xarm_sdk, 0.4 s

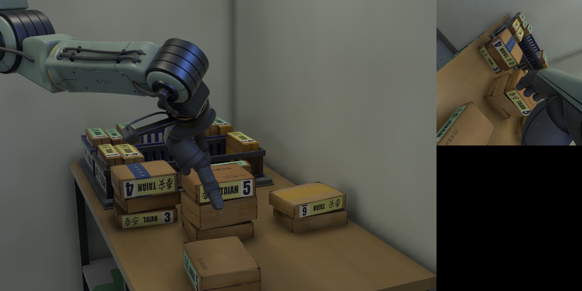R 409 -383 178, 36 -8 -93, 22 98 0, 115, tips 20 -35 135, 28 147 135, 5 146 136, -17 147 131. Base. Camera -22 -1221 521, 46 84 -27, 88 -48 -1
arm.set_servo_cartesian([408.8, -383.2, 177.7, -179.8, 21.7, 167.5])
arm.set_gripper_position(850)
arm.move_thumb(19.7, -34.9, 135.0)
arm.move_index(27.8, 146.5, 134.5)
arm.move_middle(4.9, 146.2, 135.5)
arm.move_ring(-16.6, 147.5, 130.8)
base.move(0.0, 0.0, 0.0)

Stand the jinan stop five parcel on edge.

arm.set_servo_cartesian([408.9, -383.4, 134.2, -179.8, 21.7, 167.5])
arm.move_thumb(19.7, -34.5, 135.1)
arm.move_index(27.8, 145.8, 135.0)
arm.move_middle(4.9, 145.8, 136.0)
arm.move_ring(-16.5, 146.7, 131.3)
base.move(0.1, 0.0, 0.0)
